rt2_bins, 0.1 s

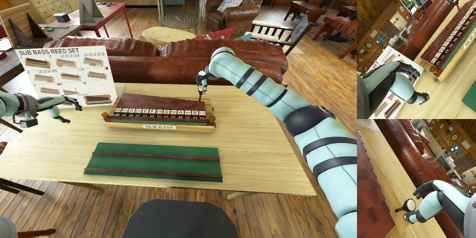R 653 -76 939, 1 -1 -100, 96 29 1, 46, tips 12 9 105, 20 68 105, 6 69 106. L 432 422 972, 10 -2 -100, -98 20 -10, 45, tips 13 -11 104, 20 -68 105, 6 -68 105. Base. Camera 158 6 1329, 61 4 -79, 6 -100 -1

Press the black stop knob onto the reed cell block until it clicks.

0 124 121 141 128 128 128 108 128 128 128 128 128 128 128 128 128 128 128 128 128 128 128 114 128 128 128 128 128 128 128 128 128 128 128 128
